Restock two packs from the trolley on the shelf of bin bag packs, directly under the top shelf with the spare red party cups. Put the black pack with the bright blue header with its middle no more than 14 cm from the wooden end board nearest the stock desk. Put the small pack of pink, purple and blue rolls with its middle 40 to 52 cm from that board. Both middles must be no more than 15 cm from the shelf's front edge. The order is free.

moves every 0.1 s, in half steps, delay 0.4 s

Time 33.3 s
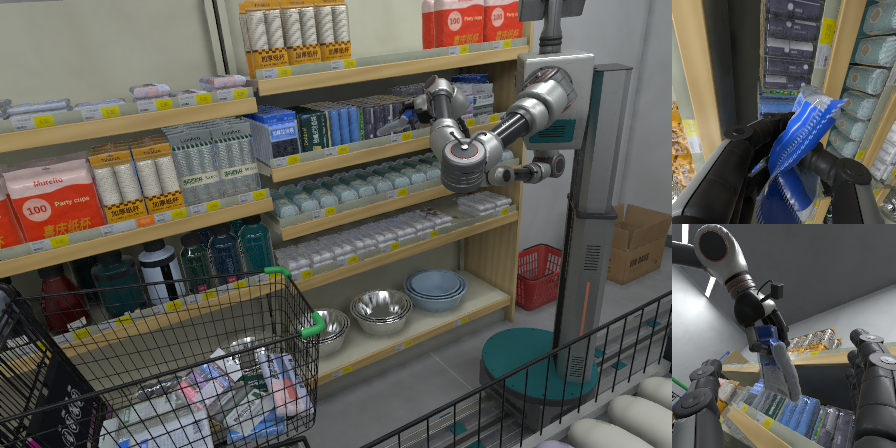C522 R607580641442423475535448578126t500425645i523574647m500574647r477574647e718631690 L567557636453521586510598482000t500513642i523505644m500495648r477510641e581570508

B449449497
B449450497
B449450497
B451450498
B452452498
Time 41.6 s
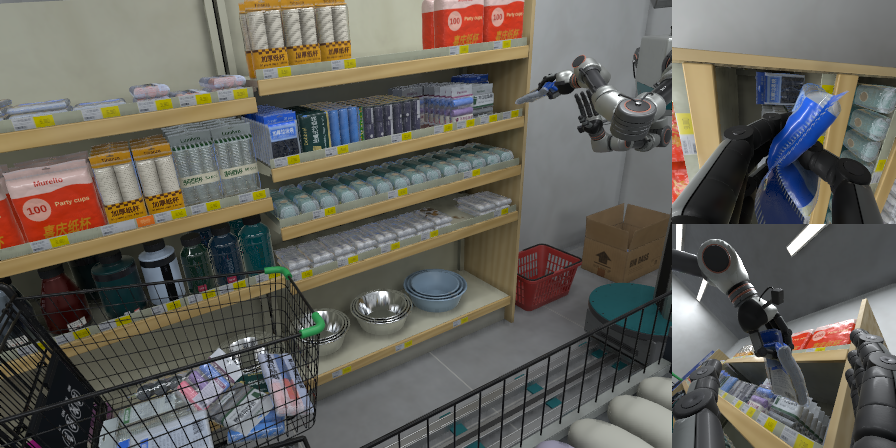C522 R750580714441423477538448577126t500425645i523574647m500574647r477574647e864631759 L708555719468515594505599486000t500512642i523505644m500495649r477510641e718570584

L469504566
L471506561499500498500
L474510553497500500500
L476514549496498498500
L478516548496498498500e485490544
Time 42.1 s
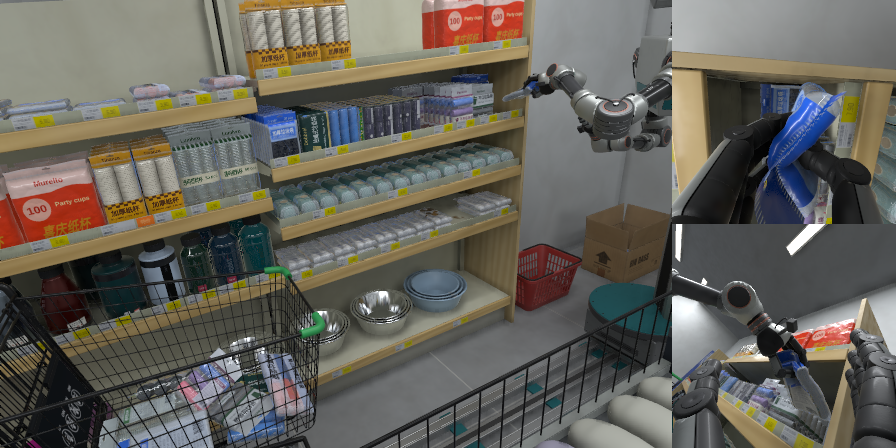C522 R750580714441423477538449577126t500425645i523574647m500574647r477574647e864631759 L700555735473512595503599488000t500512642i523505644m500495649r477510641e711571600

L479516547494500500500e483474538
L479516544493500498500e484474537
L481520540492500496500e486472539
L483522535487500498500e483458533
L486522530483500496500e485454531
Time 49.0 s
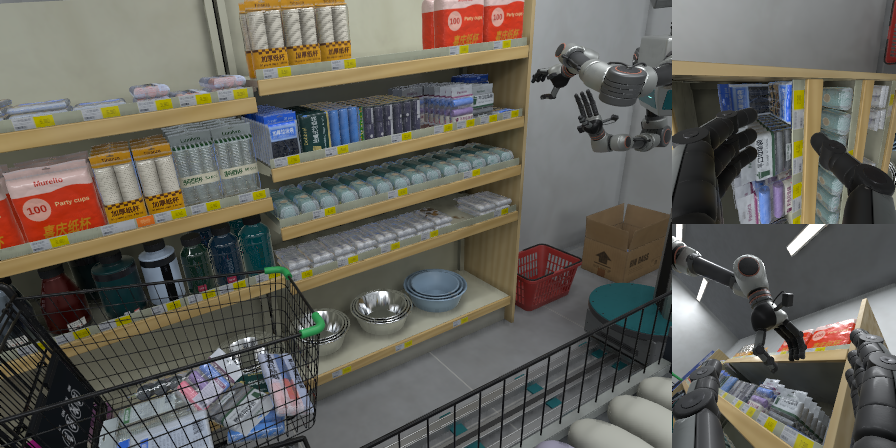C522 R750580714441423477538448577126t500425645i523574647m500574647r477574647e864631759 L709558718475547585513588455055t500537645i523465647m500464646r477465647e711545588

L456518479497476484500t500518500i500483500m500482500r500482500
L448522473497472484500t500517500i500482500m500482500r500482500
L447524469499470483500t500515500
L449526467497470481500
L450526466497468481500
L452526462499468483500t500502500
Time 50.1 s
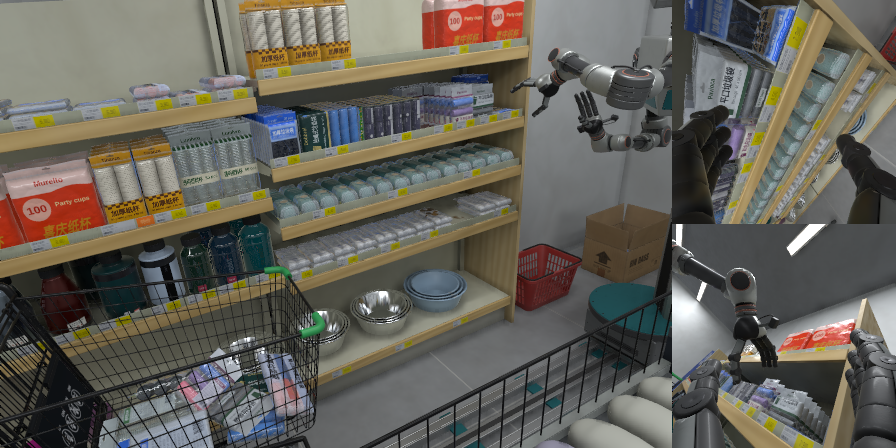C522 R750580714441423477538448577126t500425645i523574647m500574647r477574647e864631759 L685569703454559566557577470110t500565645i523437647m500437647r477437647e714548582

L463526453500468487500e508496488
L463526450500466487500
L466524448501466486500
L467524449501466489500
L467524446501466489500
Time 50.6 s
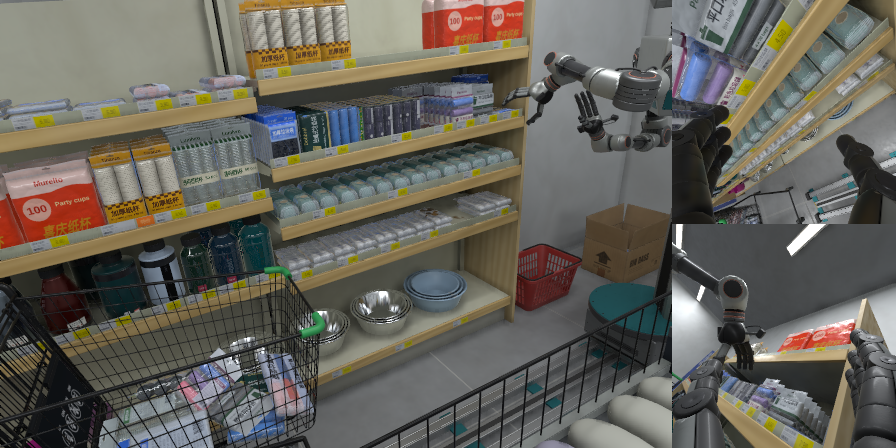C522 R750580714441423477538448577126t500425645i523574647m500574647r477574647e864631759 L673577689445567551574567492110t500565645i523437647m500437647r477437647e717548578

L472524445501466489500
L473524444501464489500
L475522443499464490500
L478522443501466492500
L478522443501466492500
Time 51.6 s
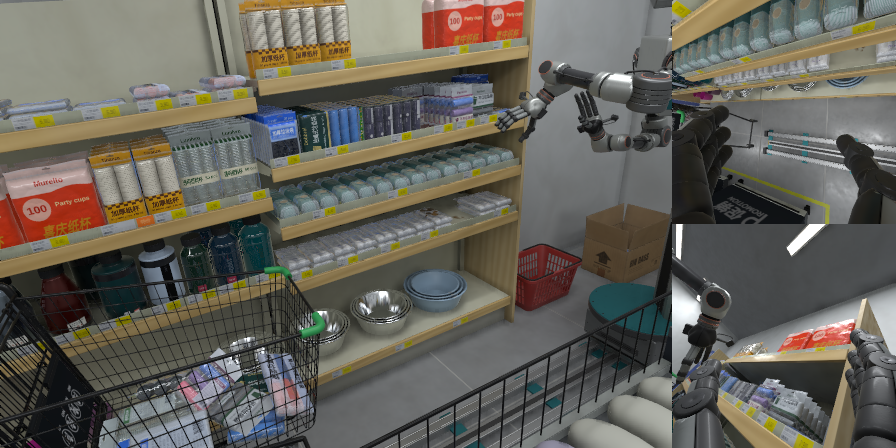C522 R750580714441423477538448577126t500425645i523574647m500574647r477574647e864631759 L658589659439578515575551543110t500565645i523437647m500437647r477437647e722550571

L492518438499464496500
L494518440499464496500
L495516439500464497500
L497514437499464498500
L499512438499464498500
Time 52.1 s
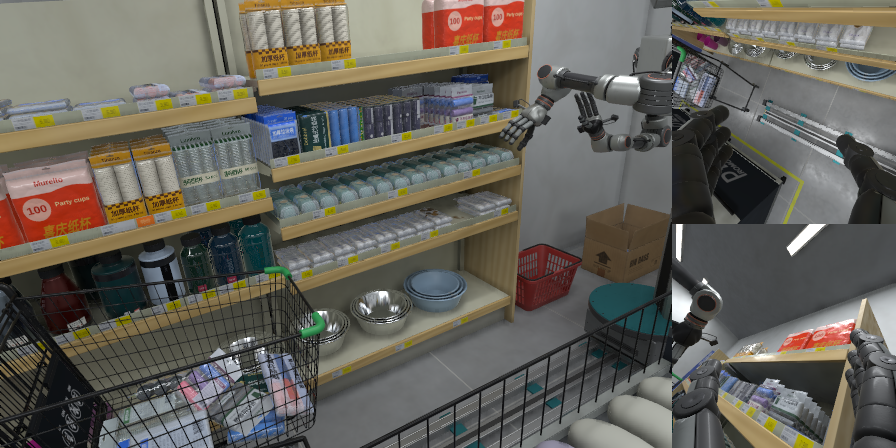C522 R750580714441423477538448577126t500425645i523574647m500574647r477574647e864631759 L655595641441581495558546567110t500565645i523437647m500437647r477437647e725550568

L500512442499466498500
L500510448499470498500
L502508462500478500500
L501504476498486501500
L501502489497492500500e497494503
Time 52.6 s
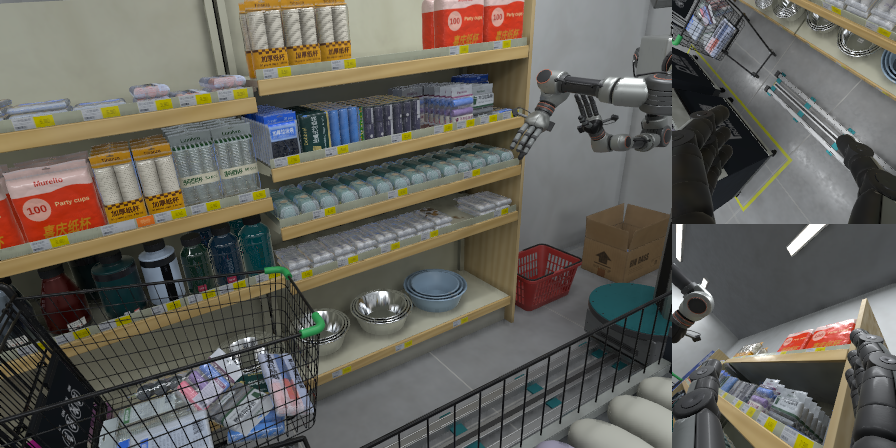C522 R750580714441423477538448577126t500425645i523574647m500574647r477574647e864631759 L655599623448582476533545583110t500565645i523437647m500437647r477437647e728550565

hold
L498500501500500500500
hold
hold
B502502500
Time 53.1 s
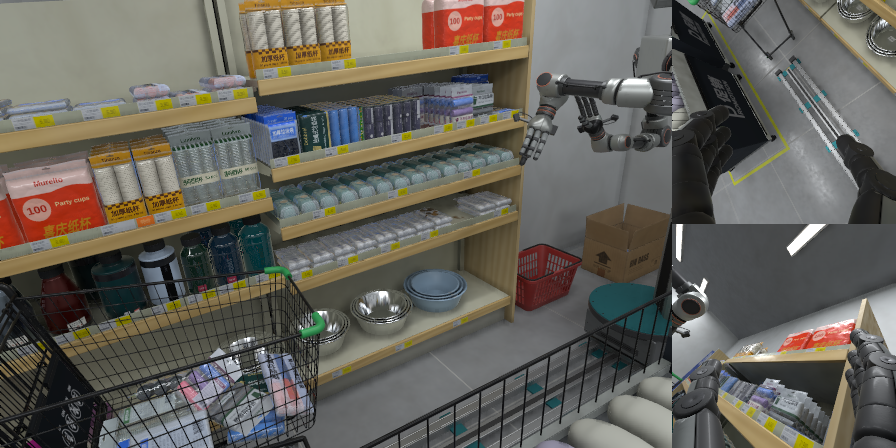C522 R750580714441423477538448577126t500425645i523574647m500574647r477574647e864630759 L655601615453582468520545587110t500565645i523437647m500437647r477437647e728550565

B505504500
B508508499
B510512499
L497502497 B513514499
B517517499
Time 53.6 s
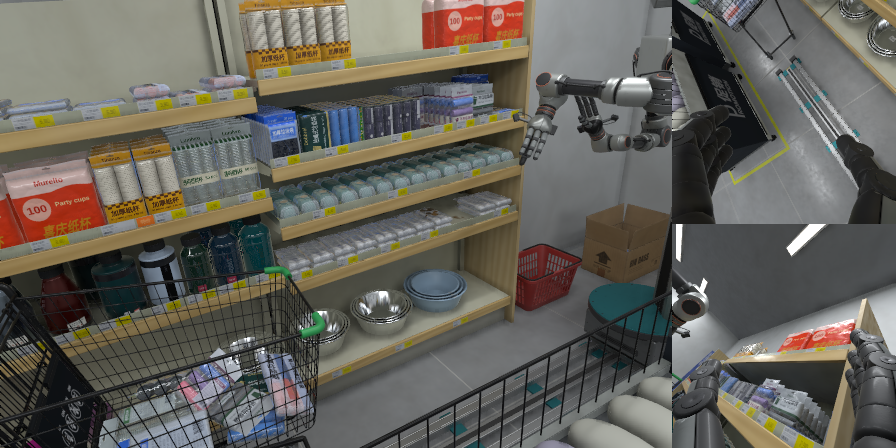C522 R749580714441423477538449577126t500425645i523574647m500574647r477574647e862630758 L653600615452582468520545587110t500565645i523437647m500437647r477437647e727550564

B519520499
B522523498
B525526498
B527529498
B529532498
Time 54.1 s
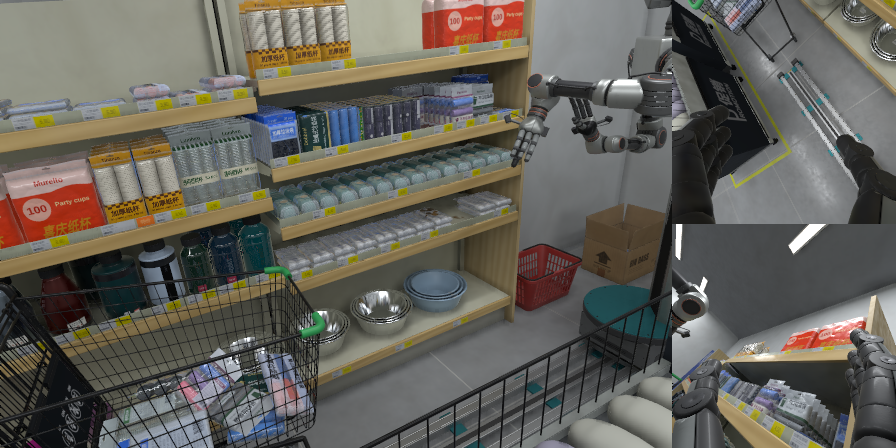C522 R738580708441423478538448577126t500425645i523574647m500574647r477574647e852630753 L642600610452582468520545587110t500565645i523437647m500437647r477437647e716550559

B532534498
B534536497
B536539497
B538541497
B540544497
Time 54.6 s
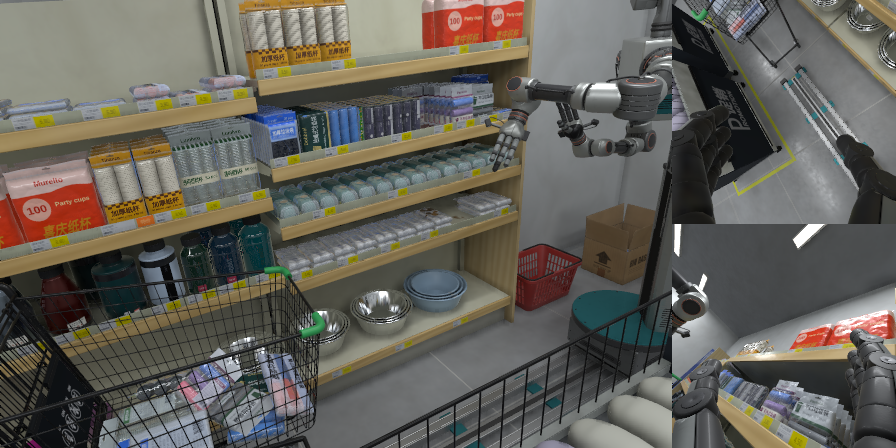C522 R716580698441423478539448576126t500425645i523574647m500574647r477574647e832630743 L619600601452582469521545587110t500565645i523437647m500437647r477437647e694550550

B542546497
B543547497
B544549497
B545551496
B546551496
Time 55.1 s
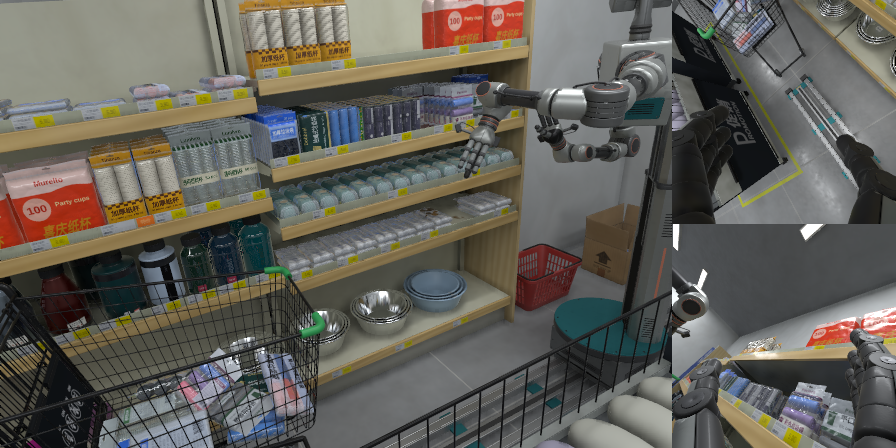C522 R690580686440423479540448576126t500425645i523574647m500574647r477574647e804630728 L593600590452582469522545586110t500565645i523437647m500437647r477437647e664550537

B547552497
B547554497
B548555496
B549555496
B548556496
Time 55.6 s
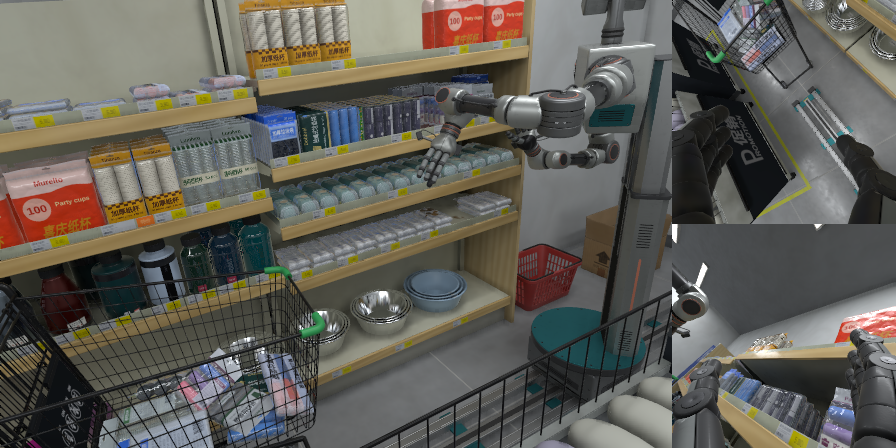C522 R657580671440423480541448575126t500425645i523574647m500574647r477574647e771630711 L557601576451582470523545586110t500565645i523437647m500437647r477437647e629550522

B548556496
B548555496
B547555496
B546555497
B546554497
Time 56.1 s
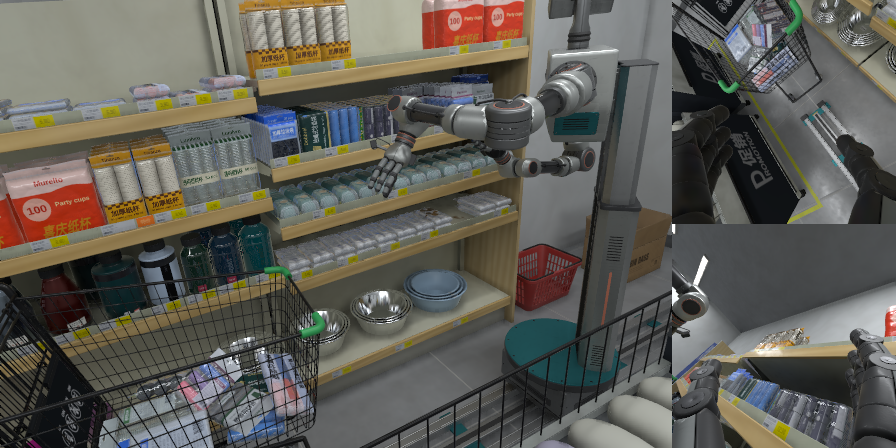C522 R616580652440423481542448575126t500425645i523574647m500574647r477574647e735630692 L516601559451582471524545586110t500565645i523437647m500437647r477437647e590550505

B545553496
B543553496
B542551497
B541549497
B540548497
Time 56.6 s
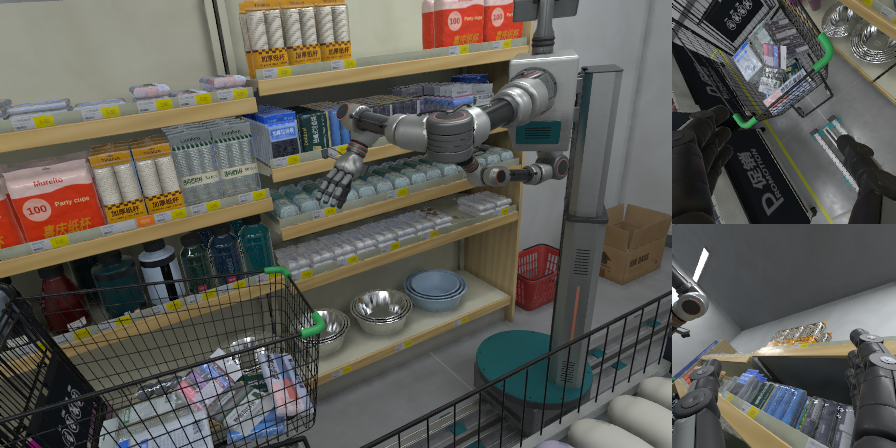C522 R585580637439423481543448574126t500425645i523574647m500574647r477574647e701630674 L483601545451582471526545585110t500565645i523437647m500437647r477437647e553550489

B538546497
B535544497
B534542497
B532540497
B529537497
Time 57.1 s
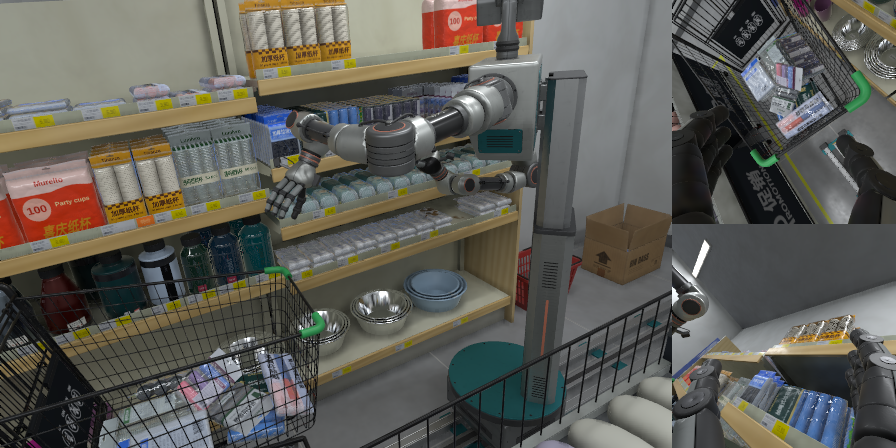C522 R553580623439423482544448574126t500425645i523574647m500574647r477574647e670630658 L450601532450582472527545585110t500565645i523437647m500437647r477437647e519550475

B528534498
B525532498
B523529498
B521525498
B517523499
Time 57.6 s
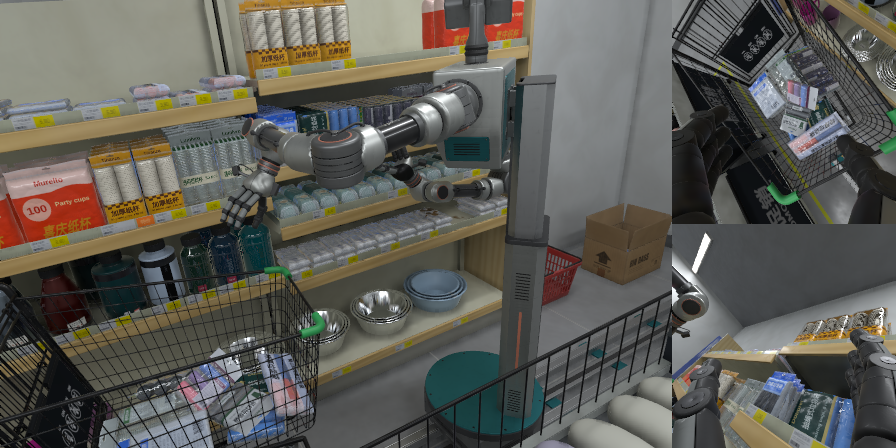C522 R526580610439423483545448573126t500425645i523574647m500574647r477574647e645630645 L422601521450582472528545585110t500565645i523437647m500437647r477437647e493550464

B515520499
B513516499
B510513499
B507509499
B504505500
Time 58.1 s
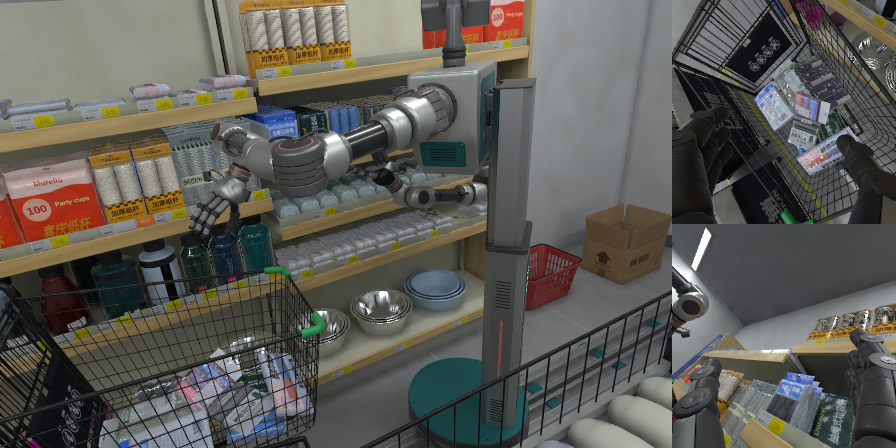C522 R513580604439423483545448573126t500425645i523574647m500574647r477574647e630630637 L408601515450582473528545585110t500565645i523437647m500437647r477437647e477550457

B502502500
hold
hold
hold
hold
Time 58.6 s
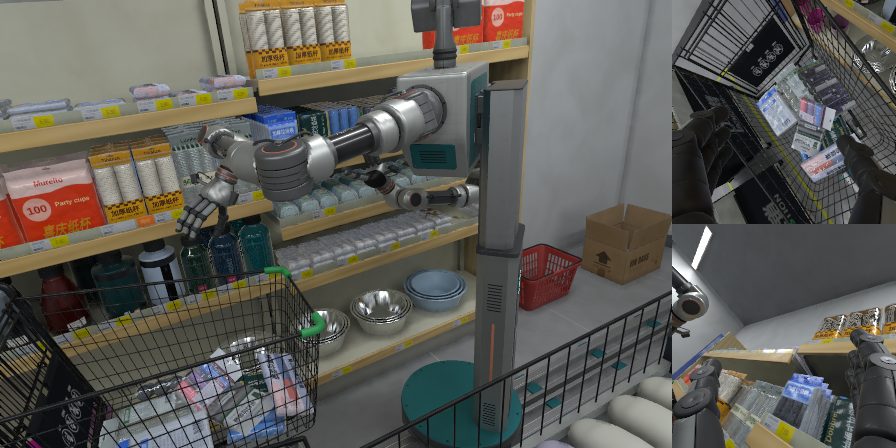C522 R508580602439423483545448573126t500425645i523574647m500574647r477574647e625630635 L403601513450582473528545585110t500565645i523437647m500437647r477437647e471550455

hold
R500506500 L500506500
R500518500e500518500 L500516500e500518500
R500530500e500534500 L500530500e500532500
R500540500e500542500 L500542500e500540500
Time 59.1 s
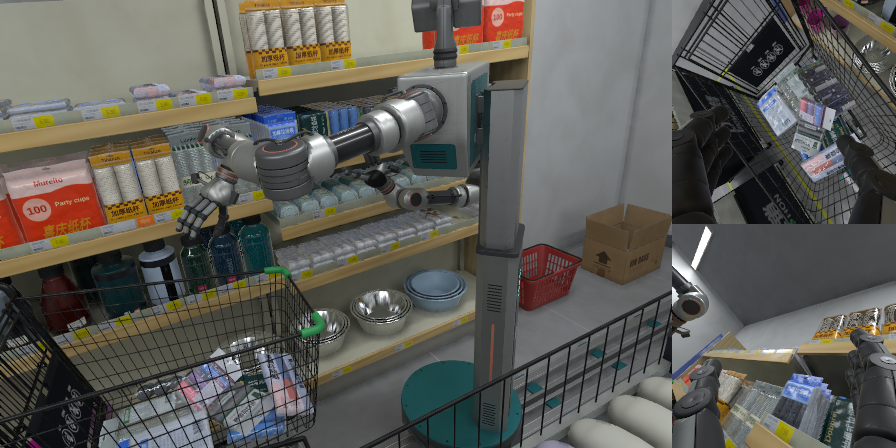C522 R508580602439423483545448573126t500425645i523574647m500574647r477574647e625630635 L403601513450582473528545585110t500565645i523437647m500437647r477437647e471550455

R500548500e500542500 L500550500e500544500
R500552500e500542500 L500550500e500546500
R500544500e498540501 L500544500e500542500
R500540500e498540501 L500540500e500540500
R500540500e500540500 L500538500e500540500
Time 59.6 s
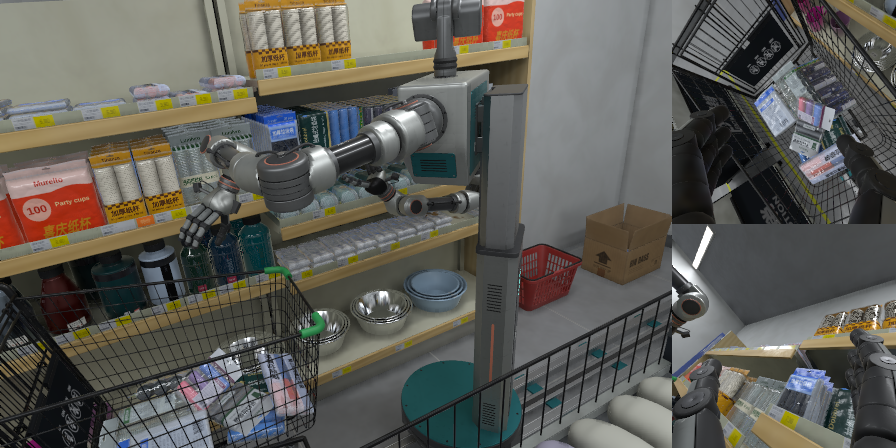C522 R508591602439423483545448573126t500425645i523574647m500574647r477574647e625639635 L403612513450582473528545585110t500565645i523437647m500437647r477437647e471558455

R500540500e500540500 L500540500e500540500
R500538500e500540500 L500540500e500540500
R500538500e499540498 L500538500e500540500
R500540500e499540498 L500538500e500540500
R500540500e500540500 L500540500e500540500
